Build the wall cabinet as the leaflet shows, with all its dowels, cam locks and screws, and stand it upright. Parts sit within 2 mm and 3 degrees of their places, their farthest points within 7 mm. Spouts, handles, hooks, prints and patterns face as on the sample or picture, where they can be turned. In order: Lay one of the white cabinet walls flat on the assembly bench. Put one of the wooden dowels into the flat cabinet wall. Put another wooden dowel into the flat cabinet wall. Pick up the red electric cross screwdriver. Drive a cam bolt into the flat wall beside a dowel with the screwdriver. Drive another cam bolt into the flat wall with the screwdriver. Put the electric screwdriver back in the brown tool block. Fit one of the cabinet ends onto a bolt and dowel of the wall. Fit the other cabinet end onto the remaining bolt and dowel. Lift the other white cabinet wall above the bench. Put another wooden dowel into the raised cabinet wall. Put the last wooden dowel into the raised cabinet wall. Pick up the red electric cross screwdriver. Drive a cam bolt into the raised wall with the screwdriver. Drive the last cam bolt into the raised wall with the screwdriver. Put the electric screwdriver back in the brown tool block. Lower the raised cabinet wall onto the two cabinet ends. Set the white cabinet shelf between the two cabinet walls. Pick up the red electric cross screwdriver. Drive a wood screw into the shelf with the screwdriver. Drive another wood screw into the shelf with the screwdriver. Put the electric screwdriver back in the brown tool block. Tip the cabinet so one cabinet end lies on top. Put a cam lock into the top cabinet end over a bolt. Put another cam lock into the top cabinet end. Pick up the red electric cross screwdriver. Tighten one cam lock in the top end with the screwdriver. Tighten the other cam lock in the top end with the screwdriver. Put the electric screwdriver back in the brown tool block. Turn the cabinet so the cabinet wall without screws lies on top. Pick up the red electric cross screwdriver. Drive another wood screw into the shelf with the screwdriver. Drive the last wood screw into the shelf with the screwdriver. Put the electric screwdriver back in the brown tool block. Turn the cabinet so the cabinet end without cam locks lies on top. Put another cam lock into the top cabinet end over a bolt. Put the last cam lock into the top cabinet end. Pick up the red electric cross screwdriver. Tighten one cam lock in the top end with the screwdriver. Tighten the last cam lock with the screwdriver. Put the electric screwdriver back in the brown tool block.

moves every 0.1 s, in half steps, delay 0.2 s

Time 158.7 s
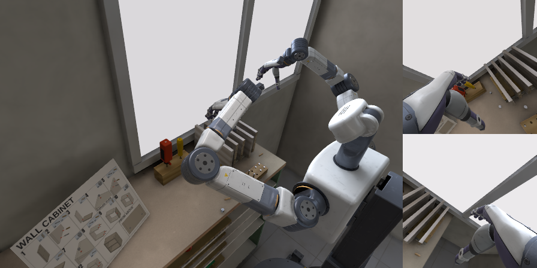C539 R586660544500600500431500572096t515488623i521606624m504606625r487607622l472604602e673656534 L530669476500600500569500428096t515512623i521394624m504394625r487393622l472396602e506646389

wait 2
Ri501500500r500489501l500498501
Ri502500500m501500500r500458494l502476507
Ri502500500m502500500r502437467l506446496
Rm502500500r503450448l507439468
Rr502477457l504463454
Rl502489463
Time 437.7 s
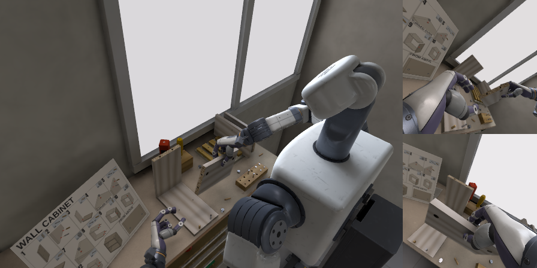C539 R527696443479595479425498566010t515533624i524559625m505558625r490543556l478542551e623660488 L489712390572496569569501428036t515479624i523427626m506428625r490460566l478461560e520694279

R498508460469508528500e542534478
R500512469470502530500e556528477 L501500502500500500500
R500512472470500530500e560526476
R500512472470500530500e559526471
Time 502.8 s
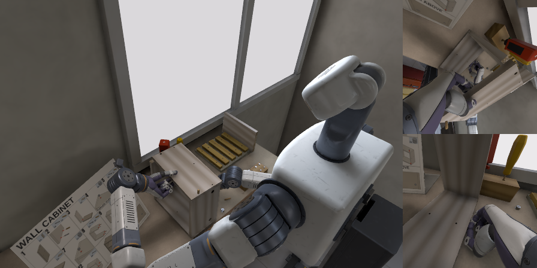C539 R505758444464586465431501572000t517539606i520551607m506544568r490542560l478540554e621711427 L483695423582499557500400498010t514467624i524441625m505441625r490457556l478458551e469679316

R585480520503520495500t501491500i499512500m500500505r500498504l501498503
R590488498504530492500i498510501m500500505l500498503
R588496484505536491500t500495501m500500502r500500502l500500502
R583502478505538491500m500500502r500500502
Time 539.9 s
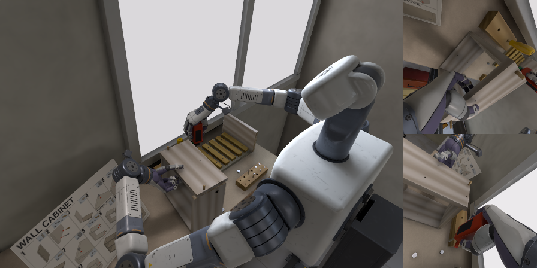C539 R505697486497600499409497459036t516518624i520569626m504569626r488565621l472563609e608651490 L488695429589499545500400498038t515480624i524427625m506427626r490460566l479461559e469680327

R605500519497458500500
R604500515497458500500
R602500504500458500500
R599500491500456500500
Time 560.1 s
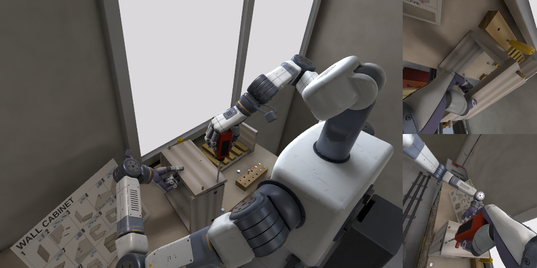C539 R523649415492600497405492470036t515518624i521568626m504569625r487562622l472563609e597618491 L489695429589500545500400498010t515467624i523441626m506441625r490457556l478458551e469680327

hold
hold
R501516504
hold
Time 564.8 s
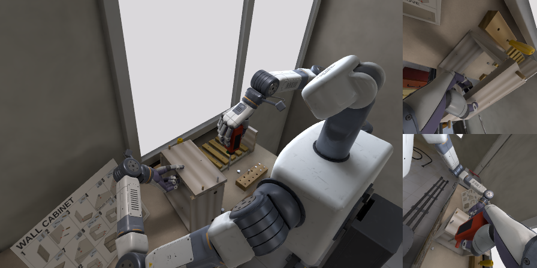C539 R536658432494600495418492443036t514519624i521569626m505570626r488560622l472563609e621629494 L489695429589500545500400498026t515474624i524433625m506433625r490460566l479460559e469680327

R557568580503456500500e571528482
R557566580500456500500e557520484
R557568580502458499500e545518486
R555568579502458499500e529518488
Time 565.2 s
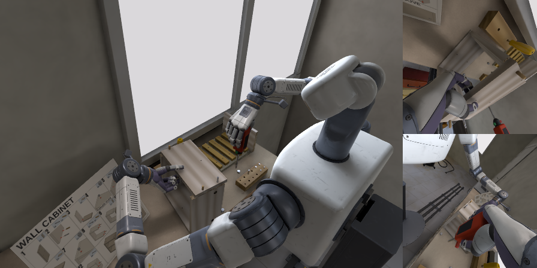C539 R546671447495600494438492422036t514519624i521569626m505570626r488560622l472563609e637637491 L489695429589499545500400498026t515474624i524433625m506433625r490460566l479460559e469680327

R554566577503456500500e519514492
R554566577503456500500e513512494
R555566579503456500500e505512496
R553566576502460499500e500516497
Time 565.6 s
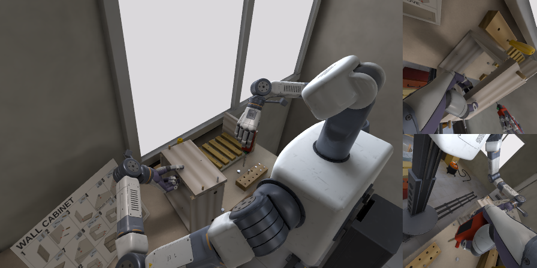C539 R557685463497600493463493407036t514519624i521569626m505570626r488560622l472563609e645641489 L489695429589499545500400498026t515474624i524433625m506433625r490460566l479460559e469680327

R540556558502468499500e494512499
R525544536503480500500
R508524516503490500500
R503508503
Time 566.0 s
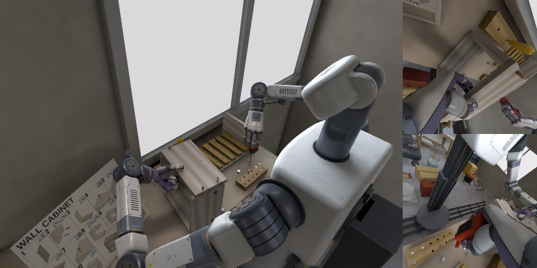C539 R567697476499600493486493401036t514519624i521569626m505570626r488560622l472563609e645644488 L489695429589500545500400498026t515474624i524433625m506433625r490460566l479460559e469680327

hold
Rt502534489m500486495r500500499
hold
R500504500
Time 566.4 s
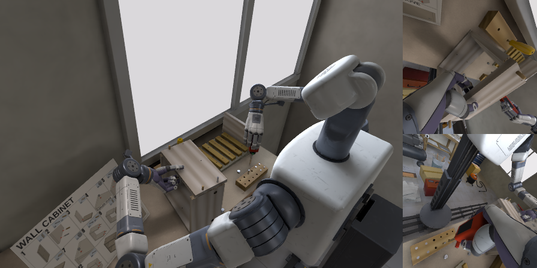C539 R568700477499600494489494401036t514519624i521569626m505570626r488560622l472563609e645644488 L489695429589499545500400498026t515474624i524433625m506433625r490460566l479460559e469680327

R501512502r501496499
R503518500
R501518502
R500514500r500500499
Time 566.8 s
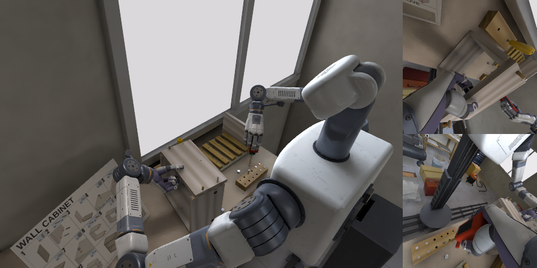C539 R568701478499600494489494401036t513519624i521569626m504570626r487559621l472563609e645645488 L489695429589499545500400498026t515474624i524433625m506433625r490460566l479460559e469680327

R500512500
R500508500
R500504500r501497499
hold
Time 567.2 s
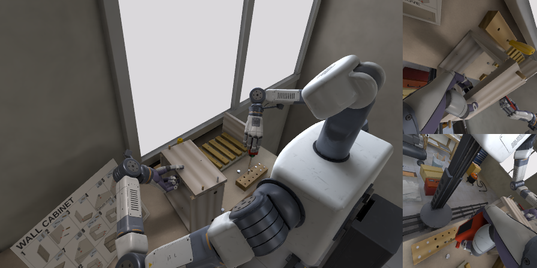C539 R568705478499600494489494401036t513519624i520569626m504570626r487560621l472563609e645646488 L489695429589499545500400498026t515474624i524433625m506433625r490460566l479460559e469680327

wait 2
R500500497
hold
R500502497
R500502500
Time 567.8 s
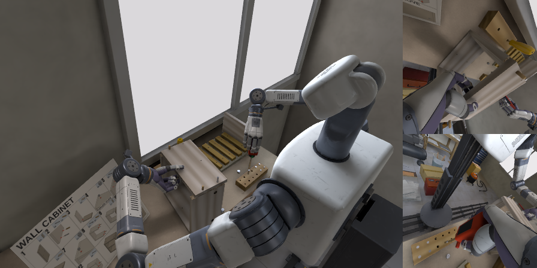C539 R568705478499600494489494401036t513519624i520569626m504570626r487559621l472563609e645646488 L489695429589499545500400498026t515474624i524433625m506433625r490460566l479460559e469680327

R500502500
R500502500
R500502500
R500504500
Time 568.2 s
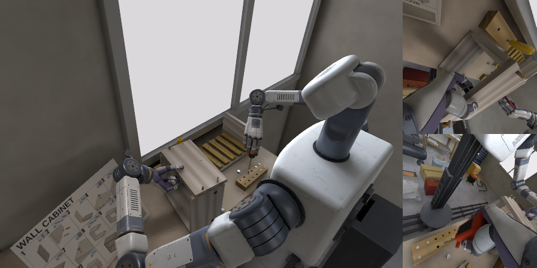C539 R568706477499600494489494401036t513519624i520569626m504570626r487559621l472563609e644646488 L489695429589499545500400498026t515474624i524433625m506433625r490460566l479460559e469680327

hold
R501506502
hold
hold
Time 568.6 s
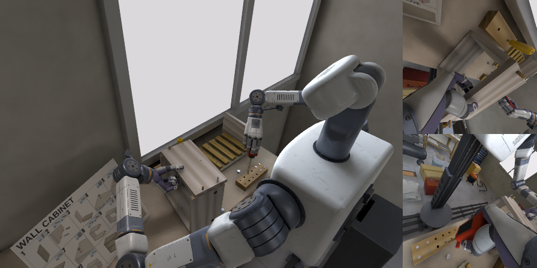C539 R568706477499600494489494401036t513519624i520569626m504570626r487559621l472563609e644647488 L489695428589499545500400498026t515474624i524433625m506433625r490460566l479460559e469680327

hold
hold
hold
hold
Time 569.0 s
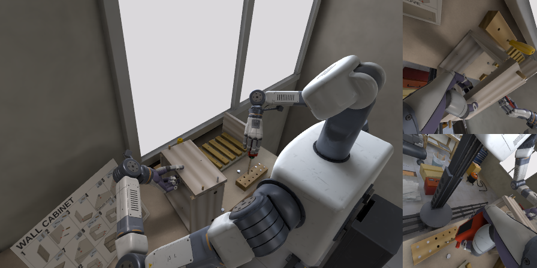C539 R568707478499600494489494401036t513519624i520569626m504570626r487559621l472563609e644647487 L489695428589499545500400498026t515474624i524433625m506433625r490460566l479460559e469680327

R500500500
R500498500
R500496500
R500494500
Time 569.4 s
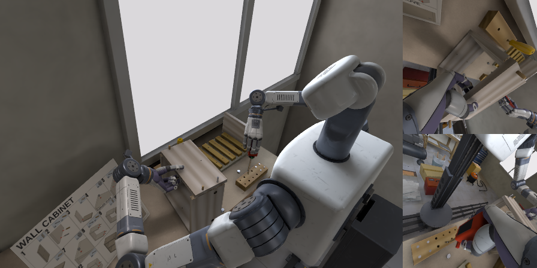C539 R568707478499600494489494401036t513519624i520569626m504570626r487559621l472563609e644647488 L489695428589499545500400498026t515474624i524433625m506433625r490460566l479460559e469680327

R500490500r500498500
R499486498
R499480498r500499500
R500476500r500502500
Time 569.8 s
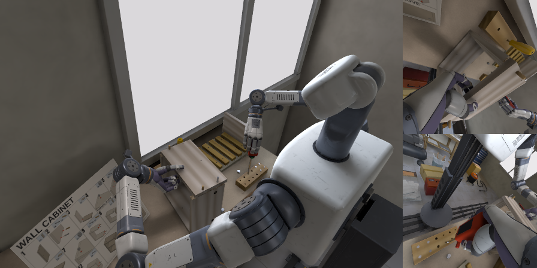C539 R568706478499600494489494401036t513519624i520569626m504570626r487559621l472563609e644647488 L489695429589499545500400498026t515474624i524433625m506433625r490460566l479460559e469680327

R500472500
R500468500
R500466500r501498499
R500468500
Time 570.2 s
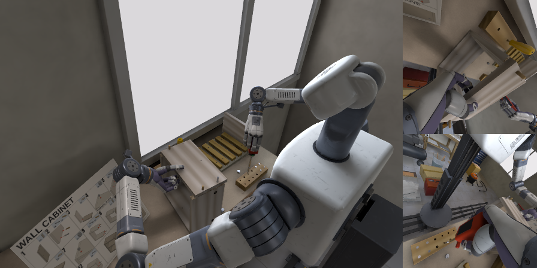C539 R568702478499600494489494401036t513519624i520569626m504570626r487560621l472563609e645645488 L489695429589499545500400498026t515474624i524433625m506433625r490460566l479460559e469680327

R499478498
hold
hold
hold
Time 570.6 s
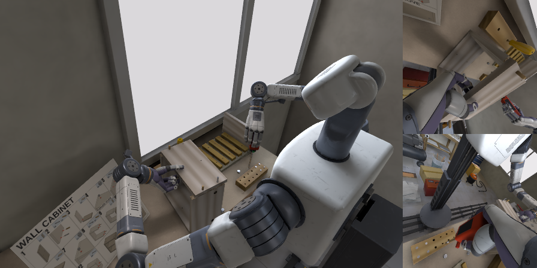C539 R568696478499600494489494401036t513519624i520569626m504570626r487560621l472563609e645644488 L489695429589499545500400498026t515474624i524433625m506433625r490460566l479460559e469680327

R482472497500506500500
R462444492500512500500
R443416491501518502500e467480514
R434406490500522500500e462472516
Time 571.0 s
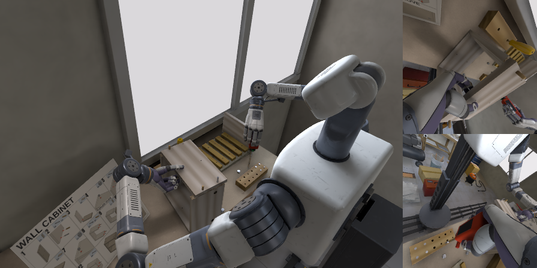C539 R566693477499600494486494401036t513519624i520569626m504570626r487560621l472563609e645644488 L489695429589499545500400498026t515474624i524433625m506433625r490460566l479460559e469680327

R430400488500522500500
R430400488500522500500
R430400488500522500500
R432400487500522500500
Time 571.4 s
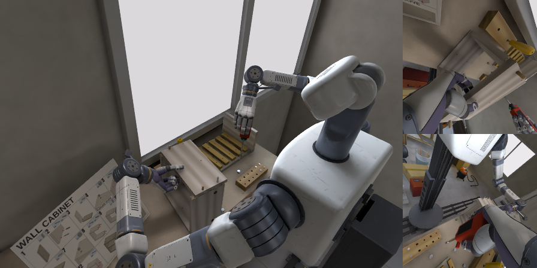C539 R553676475498600494473494404036t513519624i520569626m504570626r487560621l472563609e637639491 L489695429589499545500400498026t515474624i524433625m506433625r490460566l479460559e469680327

R430400488498522501500e444460511
R429402486498522501500t504534490i500477492
R420410486500524500500
R411422483501524502500
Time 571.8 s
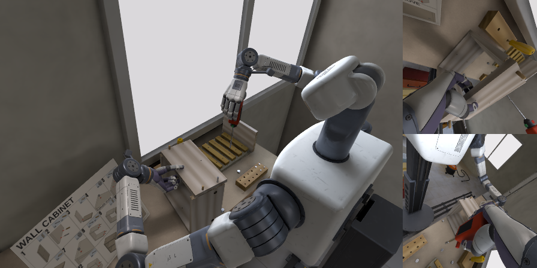C539 R539656473497600494459493409036t513519624i521569626m504570626r487560621l472563609e626634494 L489695429589499545500400498026t515474624i524433625m506433625r490460566l479460559e469681327

R398440484501524502500
R391458482500524500500
R385478481500524500500e408474486
R382490481501524502500e411478481
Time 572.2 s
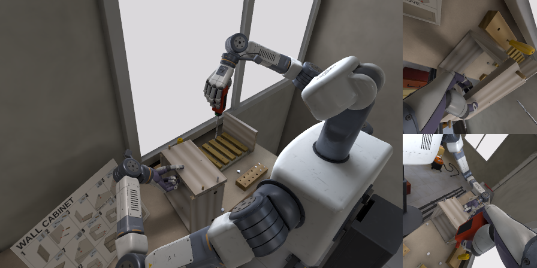C539 R521642470496600495444494417036t514519624i522569626m504570626r487560621l472563609e611626494 L489695429589499545500400498026t515474624i524433625m506433625r490460566l479460559e469681327

R384498482501522502500e411480475
R390502480501520502500e416484471
R418512485501516502500e440494477
R450524493501510502500e466508487
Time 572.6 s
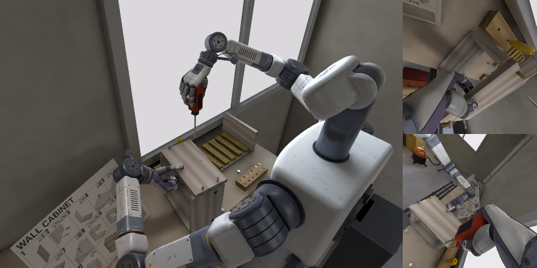C539 R498640466496600495432494427036t514519624i522569626m504570626r487560621l472563609e592621490 L489695429589499545500400498026t515474624i524433625m506433625r490460566l479460559e469681327

R480522498e489506496
Re500502500
hold
hold
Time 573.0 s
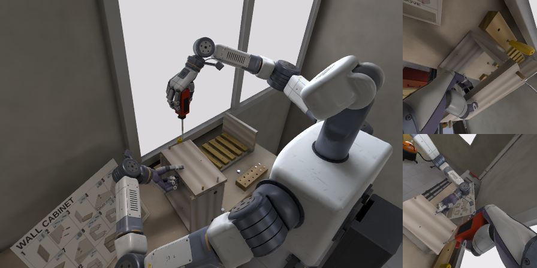C539 R488644465496600496428494431036t514519624i522569626m504570626r487560621l472563609e583621487 L488695429589499545500400498026t515474624i524433625m506433625r490460566l479460559e469680327

hold
hold
R502500499
R503500497
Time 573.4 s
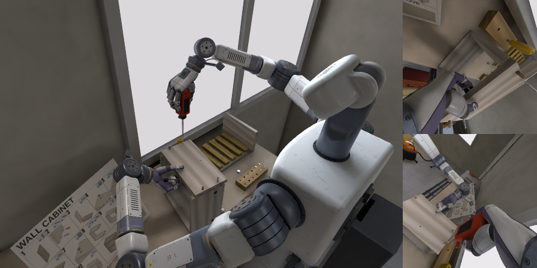C539 R489644465495600496428494431036t514519624i522569626m504570626r487560621l472563609e584621487 L489695429589499545500400498026t515474624i524433625m506433625r490460566l479460559e469680327

R503502497
R502504499
R502504499
R502502499
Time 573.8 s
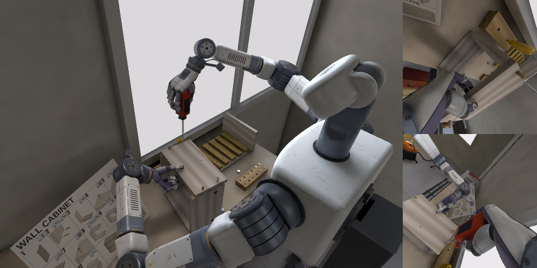C539 R489645465495600496428494431036t514519624i522569626m504570626r487560621l472563609e584622487 L489695429589499545500400498026t515474624i524433625m506433625r490460566l479460559e469680327

hold
Rt505534489r500499500
R500498500
hold
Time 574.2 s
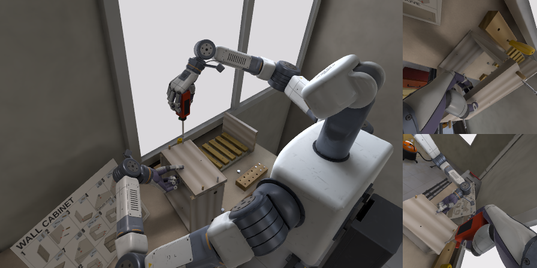C539 R489646464495600496428494431036t514519624i522569626m504570626r487560621l472563609e584622487 L489695429589499545500400498026t515474624i524433625m506433625r490460566l479460559e469680327

Rm500485495r500501501
hold
R501498502
Rr500503500
R501500502
hold
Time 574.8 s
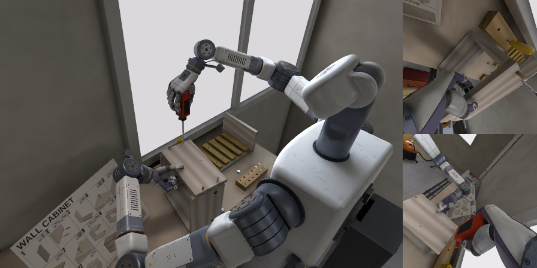C539 R489646465495600496428494431036t515518624i522569626m504570626r487560622l472563609e584622487 L489695429589499545500400498026t515474624i524433625m506433625r490460566l479460559e469680327

Rt503534489r500497499
R502500499
hold
Ri498477492r501500500
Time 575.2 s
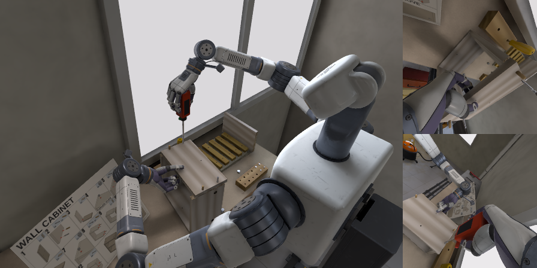C539 R489646465495600496428494431036t515518624i522569626m504570626r487561621l472563609e584622487 L489695429589499545500400498026t515474624i524433625m506433625r490460566l479460559e469680327

hold
R500498500
hold
hold
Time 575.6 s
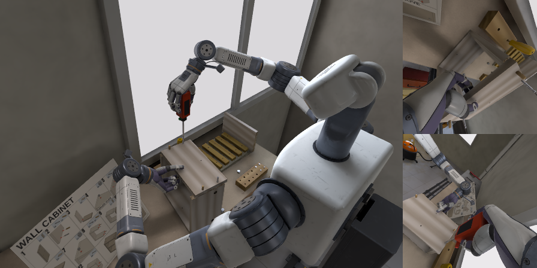C539 R489646465495600496428494431036t515518624i521569626m504570626r488560621l472563609e584623487 L489695429589499545500400498026t515474624i524433625m506433625r490460566l479460559e469680327

hold
R502500499
hold
hold
hold
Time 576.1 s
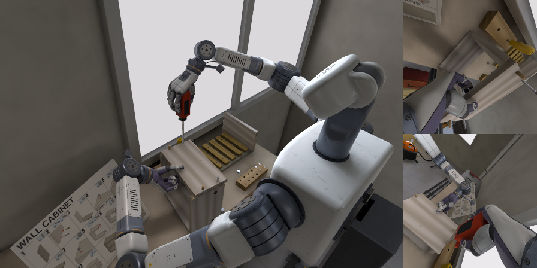C539 R489647465495600496428494431036t515518624i521569626m504570626r488560621l472563609e584623487 L489695429589499545500400498026t515474624i524433625m506433625r490460566l479460559e469680327

Rt502534489r500499500
hold
hold
R500498500r500501500
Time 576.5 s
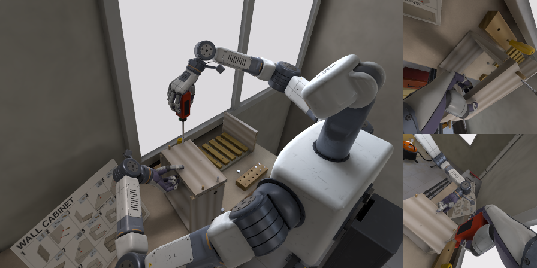C539 R489647465495600496428494431036t515518624i521569626m504570626r487560621l472563609e584623487 L489695429589499545500400498026t515474624i524433625m506433625r490460566l479460559e469680327

R500500500500502500500
R499500498500506500500
R500500497500512500500m501485494r500498500
R502500499500524500500
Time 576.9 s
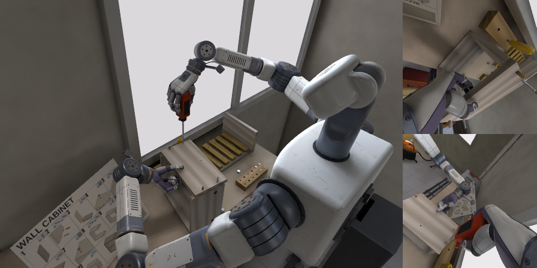C539 R489647465495600496427494432036t514518624i521569626m504570626r487561621l472563609e585623487 L489695429589499545500400498026t515474624i524433625m506433625r490460566l479460559e469680327

R500500500500534500500
R500500500500540500500r500502501
R500500500498540501500e528482508
R499500498498542501500
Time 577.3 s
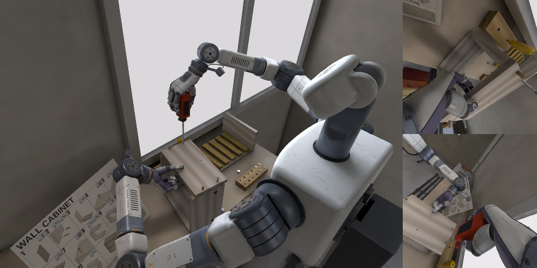C539 R489647465495600497417494445036t514518624i521569626m505570626r487560622l472563609e587622489 L489695429589499545500400498026t515474624i524433625m506433625r490460566l479460559e469680327

R499500498500538500500
R499500498500524500500
R500498500500510500500
hold
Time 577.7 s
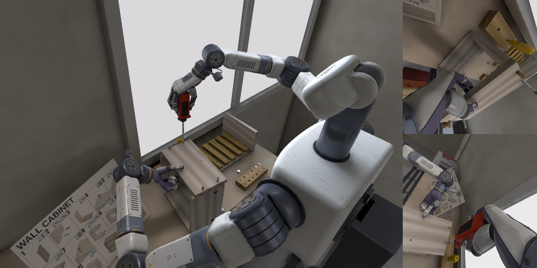C539 R489647464494600498405493469036t513518624i521569626m505570626r487561622l472563609e592619490 L489695429589499545500400498026t515474624i524433625m506433625r490460566l479460559e469680327

hold
hold
R501502502 Lt500495500i500504500m500505500
R501506502
R501510502 Li500504500m500505500
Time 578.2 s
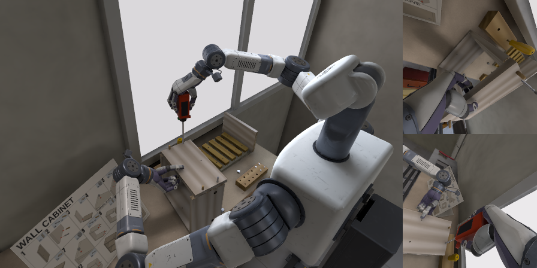C539 R489647465494600498405493471036t513518624i521569626m505570626r487561622l472563609e593618490 L489695429589499545500400498026t515474624i524433625m506433625r490460566l479460559e469680327

R501512502 Lt500496500i500504500m500505500
R503516503 Lt500496500i500504500m500505500
R503518503 Lt500496500i500504500m500505500
Lt500501500i500505500m500500499
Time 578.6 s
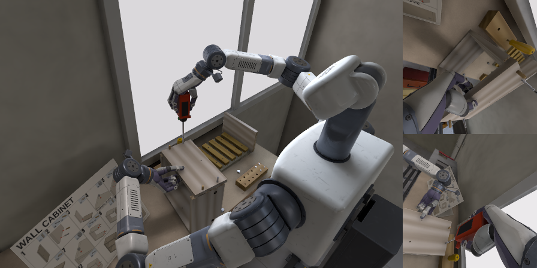C539 R489647465493600498405493471036t513518624i521569626m505570626r487561622l472563609e593619490 L489695428589499545500400498016t515469624i524437625m506439625r490460566l479460559e469680327

Rt505534490r501500499 Lt500495498i500502499m500504498
R498518504500502497500 Lt501484495i499506498m500508496r500500498l500500498
Rr501498499 Lt502474491i498510496m499513495r500500497
Rr501495499 Lt503473489i498512495m499513494l501500497
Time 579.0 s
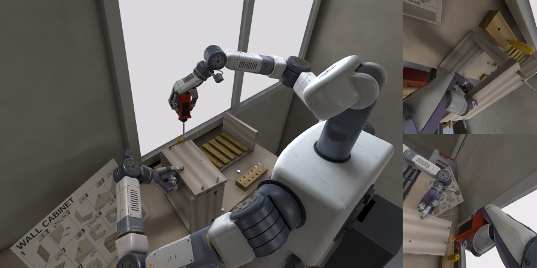C539 R489647465493600498405493471036t512519624i521568626m505570626r487561622l472563609e593619490 L489695428589500545500400498013t515469625i524440626m506440625r490460566l479460559e469680327

Lr500500497
Rr500497499 Lm499514493r500500497l501500498
Rt506534490r500499500 Lr500500497l500500498
R500516503 Lr500500497l500500498
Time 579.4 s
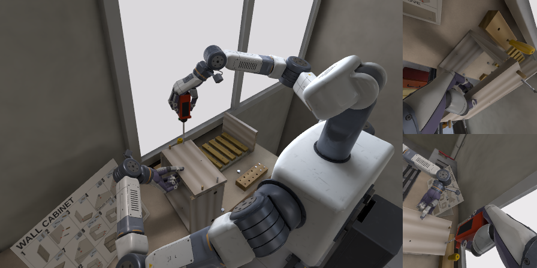C539 R489648465493600498405493471036t513518624i521568626m505570626r488560622l472563609e593619490 L489695428589499545500400498010t516466624i524441625m506441625r490460563l479460557e469680327

hold
R500516503 Li497512496r500499497l500499498
Rr500500499
hold
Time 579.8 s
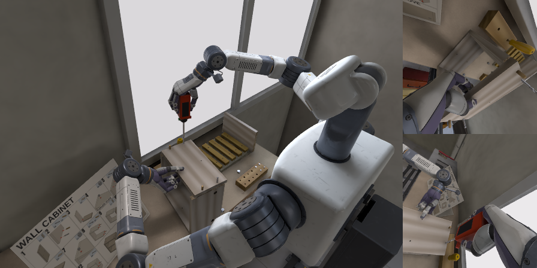C539 R489648465493600498405493471036t513518624i521569626m505570626r487561622l472563609e593619490 L489695428589500545500400498010t516466624i524441625m506441625r490460559l479460554e469680327

R500516503 Lr499499499l500499498
Rr501496499
R498516504
R498516504 Lr500499499
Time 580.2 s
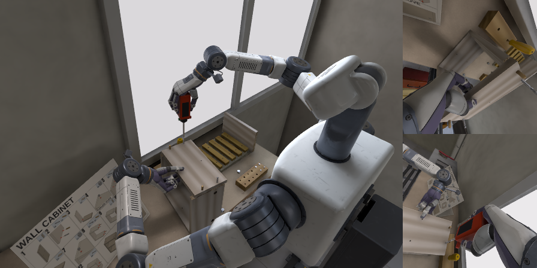C539 R489648465493600498405493471036t513518624i521569626m505570626r487561621l472563609e593619490 L489695428589500545501400498010t515466624i523441625m506441625r490459557l479459552e469680327

Rt506534490r500498499
R500518503
hold
hold
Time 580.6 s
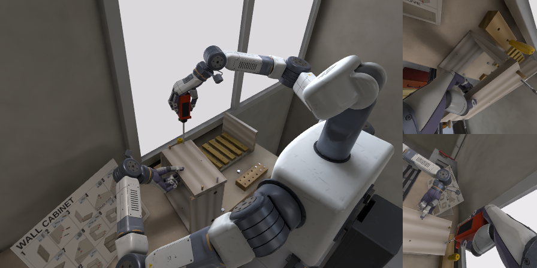C539 R489648465493600498405493471036t513518624i521568626m505570626r487560621l472563609e593619490 L489695428589500545501400498010t515466624i523441625m506441625r490458556l478458551e469680327

hold
hold
hold
hold
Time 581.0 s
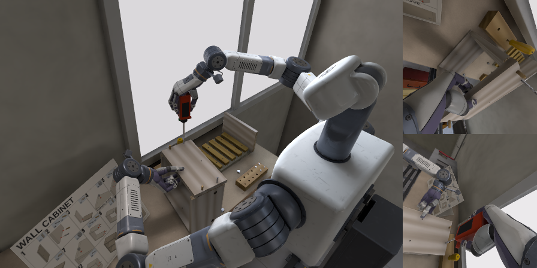C539 R489648465493600498405493471036t513518624i521568626m505570626r487560621l472563609e593619490 L489695428589500545501400498010t515466624i523441625m506441625r490458556l478458551e469680327

hold
R498518504
hold
hold
